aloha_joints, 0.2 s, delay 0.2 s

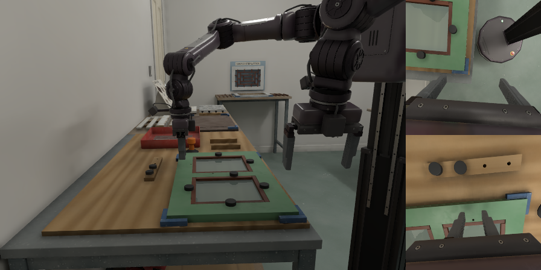R joints 89 49 -112 84 -67 2 -29, 513 -309 66, -1 0 -100, -43 -90 0, 34. L joints 112 39 -126 118 -54 12 51, 390 115 143, -9 -18 -98, -90 43 0, 110. Torso joints 832. Camera 833 484 330, -43 -87 -23, -89 45 -2
[1.950, 0.675, -2.204, 2.067, -0.939, 0.204, 0.891, 1.00, 1.557, 0.856, -1.957, 1.464, -1.177, 0.035, -0.506, 0.31, 0.832]

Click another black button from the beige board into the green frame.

[1.955, 0.678, -2.201, 2.072, -0.943, 0.208, 0.893, 1.00, 1.533, 0.525, -1.998, 0.945, -1.181, 0.227, -0.650, 0.31, 0.829]
